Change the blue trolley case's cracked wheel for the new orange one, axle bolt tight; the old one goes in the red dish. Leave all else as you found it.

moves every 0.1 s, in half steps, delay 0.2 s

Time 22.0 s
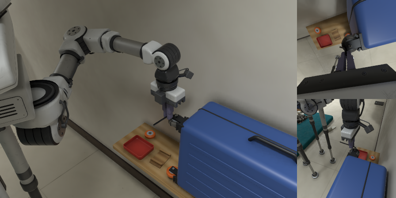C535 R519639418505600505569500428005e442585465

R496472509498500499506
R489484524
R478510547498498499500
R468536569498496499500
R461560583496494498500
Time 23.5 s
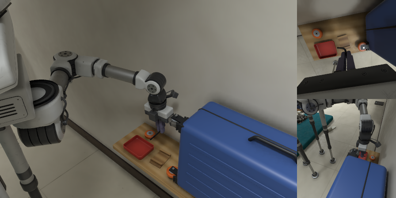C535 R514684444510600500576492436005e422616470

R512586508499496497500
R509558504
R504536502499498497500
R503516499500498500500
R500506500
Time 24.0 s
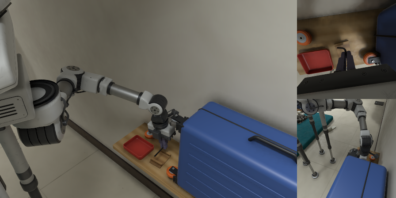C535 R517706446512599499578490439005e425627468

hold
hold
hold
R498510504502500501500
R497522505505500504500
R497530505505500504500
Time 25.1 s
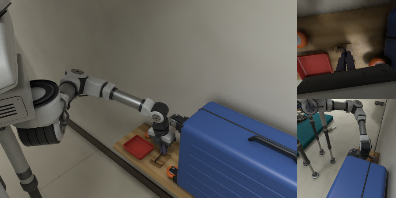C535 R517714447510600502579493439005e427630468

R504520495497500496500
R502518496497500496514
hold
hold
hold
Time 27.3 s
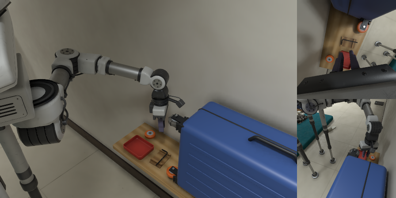C535 R514674450502600492461493408019e424605470

R493396506504614502500e509464495
R497404492504614500500
R503414475504612500500
R511424459504612497500
R518436438504614497500
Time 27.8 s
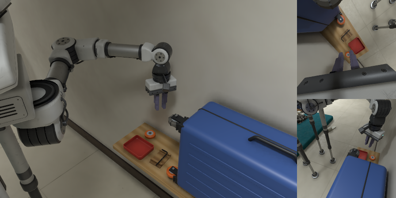C535 R512649450497600496402496480019e426595468

R524444425504614497500
R529450414501612498500e555464491
R531456411501608498500e557462487
R533474420499598497500e561482489
R535494435499586497500
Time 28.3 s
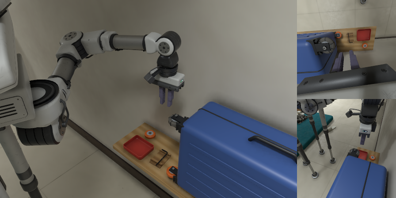C535 R518634431498600500428499570019e437588467

R531506457498562499500
R522510473500540500500
R512508488500518500500
hold
hold
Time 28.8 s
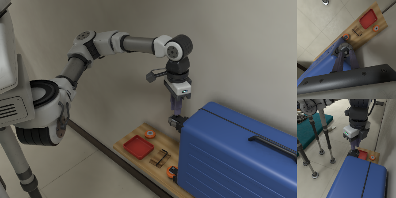C535 R525635421500600500470500595019e448591465

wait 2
R500502500
R500508500
R502512501
R502512501
R502512501499502497500
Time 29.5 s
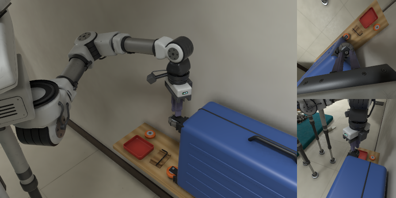C535 R525636421500600500470500595019e448591466

R500512500
R500512500500500500500
R500510500
R500510500
R500510500
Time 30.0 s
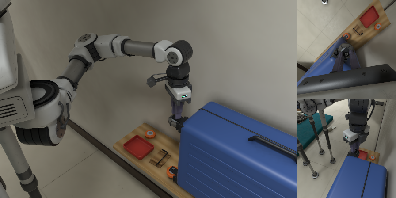C535 R525639421500600500470500595019e448593466

R500510500
R500500500
hold
hold
hold
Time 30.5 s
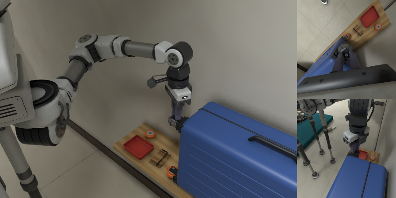C535 R525639421500600500470500595019e448593466

hold
hold
R498498499
R498496499500500500481
hold
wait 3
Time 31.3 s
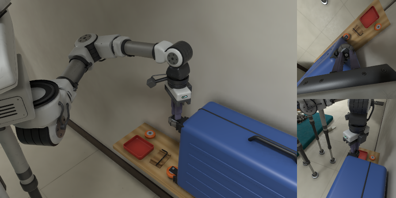C535 R525639421500600500470500595019e448593466

hold
R500500500500492500500
R500500500500454500500
R500500500498410499500
R500500500498382499500
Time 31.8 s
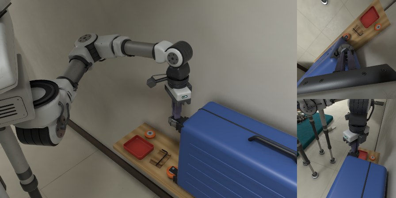C535 R525639421500600500466500594009e448592466

R500500500498378499500
R500500500498378499500
R500500500498376499500
R500500500498376499500e493470490
R500500500498376499500e497488496
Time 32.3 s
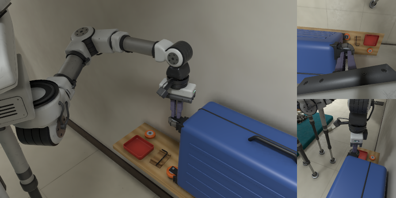C535 R525639421500600500403500523009e446583464

R500500500498378499500e499502502
R500500500498378499500e501506503
R500500500498376499500e498496499
R500500500498376499500e499504502
R500500500498376499500
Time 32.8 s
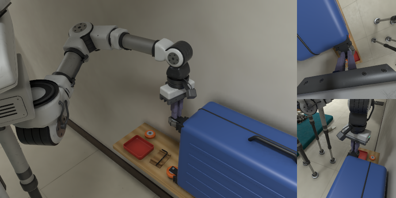C535 R525639421500600500433500426009e445582463

R498500499498378499500e501510503
R498500499498376499500
R498500499497376501500e501508503
R498500499497376501500e500500500
R498500499497378501500e500502500
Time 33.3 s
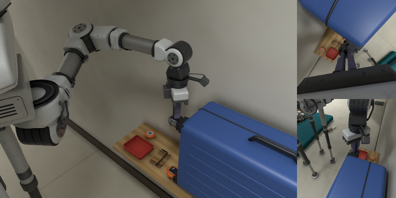C535 R525639421501600500533500406009e445581463

R498500499498378499500e500502500
R498500499498376499500e498496499
R498500499498376499500e501506503
R498500499498376499500e501496498
R500500500497378501500
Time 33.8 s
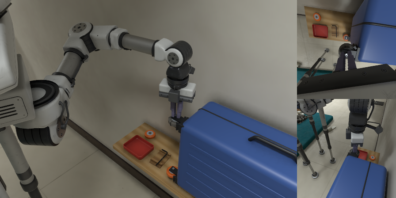C535 R525639421501600500599499483009e445581463

R500500500497384501510
R500500500498422499507
R500500500500464500500
hold
hold
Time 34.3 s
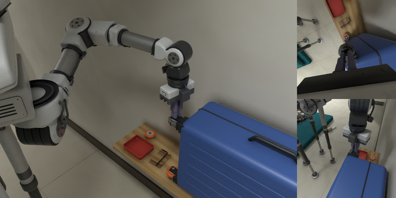C535 R525639421501600500576500564009e444576461

hold
hold
R501500498500550500500
R501500498502598501500e506540516
R500500500502626501500
R500500500502626501500
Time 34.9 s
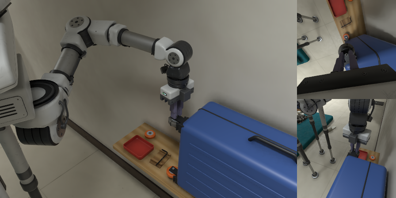C535 R525639421500600499587500549016e445579463

R500500500502628501500
R500500500502628501500
R500500500500628500500e508546511
R500500500500628500500
R500500500502628501500
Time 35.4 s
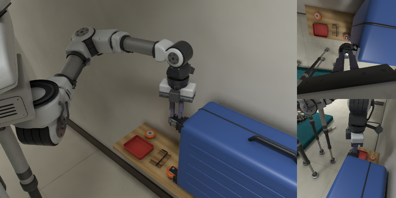C535 R525638421500600500583500444016e447590465

R500500500503628499500e502506501
R500500500502628501500
R499500502502628501500e502508501
R500500500502628501500e498494499
R500500500502628501500
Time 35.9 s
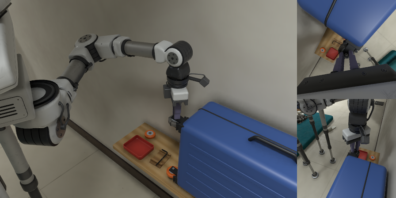C535 R525638421500600500488500401016e449595466

R500498500502628501500e502504501
R500502500500628500500e498498499
R500500500500628500500
R500500500502628501500e502504501
R500500500502628501500e501494498
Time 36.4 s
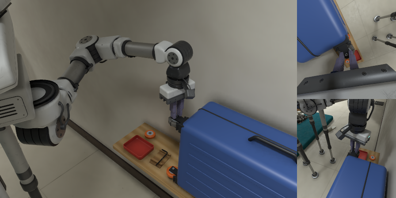C535 R525639421501600500406500466016e448594466

R500500500502628501500
R500500500502628501500e500500500
R500500500502628501500e501494498
R500500500502626501500
R500500500502628501500e500500500
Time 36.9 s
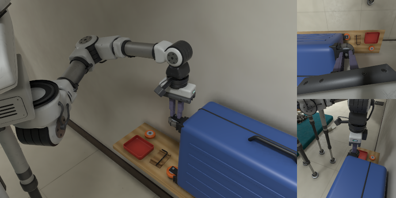C535 R525639421500600500428500569016e448594466

R500502500502628501500e500500500
R499500502502620501484
R500500500500580500500
R502500501500538500500
R500500500
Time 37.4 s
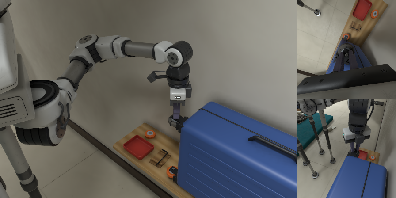C535 R525638421500600500525500597016e449596466

hold
hold
hold
hold
R500500500500450500500
R500500500500402500500e491466496
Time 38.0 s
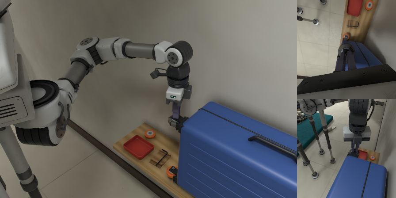C535 R525639421500600500533500595008e449596466

R500500500498374499500
R500500500498374499500
R500500500498372499500
R500500500498372499500
R500500500498372499500
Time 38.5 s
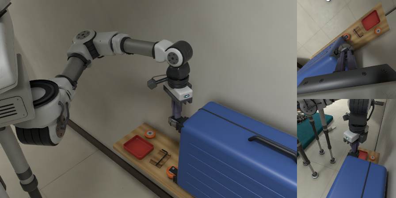C535 R525639421500600500440500580008e447588465

R500500500498372499500
R500500500498372499500e495484496
R500500500498372499500e498498499
R500500500498374499500e501510503
R500500500498372499500
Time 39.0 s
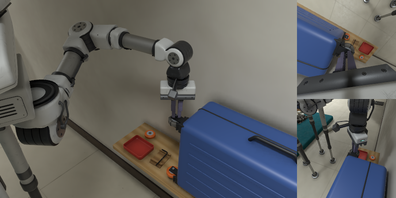C535 R525639421500600500402500483008e446581463

R500500500498372499500e499504502
R500500500498372499500e497498501
R500500500498372499500e501508503
R500498500498372499500e498496499
R500500500498372499500e501508503
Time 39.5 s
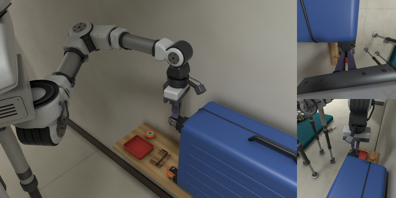C535 R525638421500600500471500404008e445581463

R500500500498372499500e500500500
R500500500498372499500e500500500
R500500500498372499500e501498498
R500500500498372499500e502504501
R500500500498372499500e502506501
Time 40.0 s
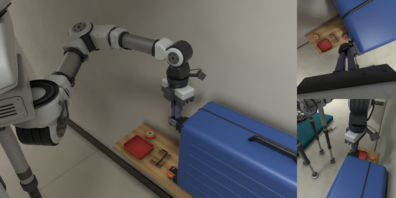C535 R525638421500600500572500431008e445581463

R500500500498372499500e499494497
R500500500500372500500e500500500
R500500500500372500500e499492497
R500500500498380499510
R500500500498420499508
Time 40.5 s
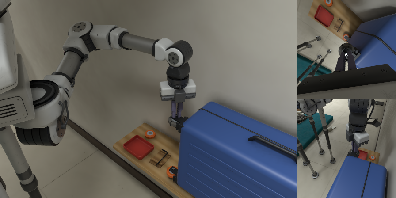C535 R525638421500600500594500533008e445581463

R500500500500464500500
hold
hold
R500500500500500500500
hold
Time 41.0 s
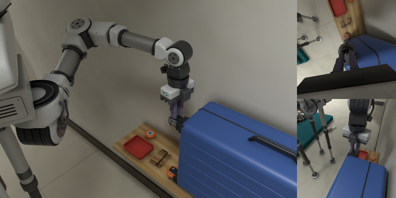C535 R525638421500600500576500565016e445577462

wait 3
R500500500500550500500
R500500500500598500500
R500500500500626500500e510550516
R500500500502626501500
R500500500502628501500
R498500499502628501500
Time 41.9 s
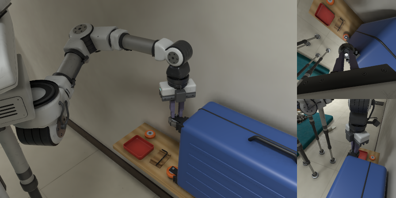C535 R525638421500600499600500496016e446585465

R500500500502628501500
R500500500502628501500e512544508
R500500500502628501500e506528505
R500500500502628501500e500500500
R500498500502628501500
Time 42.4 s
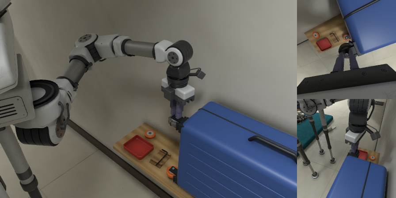C535 R525638421500600500541500409016e449595466

R500500500500628500500e496490498
R500502500500628500500
R500500500502628501500
R501500498502628501500e500498500
R500500500502628501500
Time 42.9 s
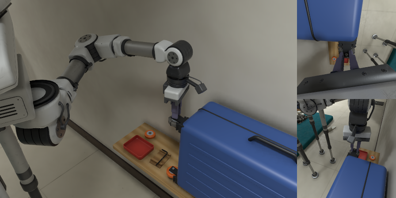C535 R525638421500600500437500422016e449595466

R499498502502628501500e500500500
R500500500500628500500e498496499
R502500501500628500500
R498500499502628501500e498494499
R500500500502628501500e501494498
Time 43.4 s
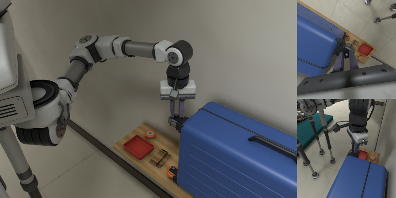C535 R525638421500600499405501532016e448594466

R500500500502628501500
R500500500502628501500e500500500
R500502500502628501500e501494498
R500500500502628501500
R500500500500620500484
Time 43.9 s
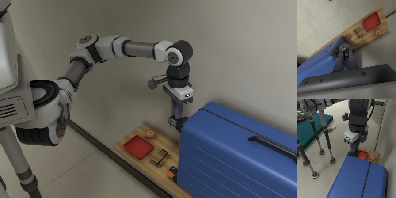C535 R525638421500600500475500597016e448593466

R500500500500580500500
R500500500500536500500
R500500500502510501500
hold
R500500500500500500500
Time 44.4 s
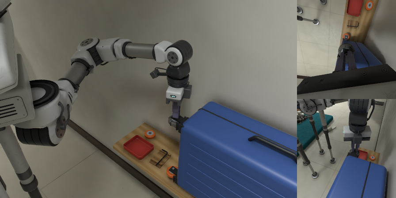C535 R525638421500600500534500594009e449597467

hold
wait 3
R500500500500450500500
R500500500498402499500
R500500500498374499500
R500500500498374499500
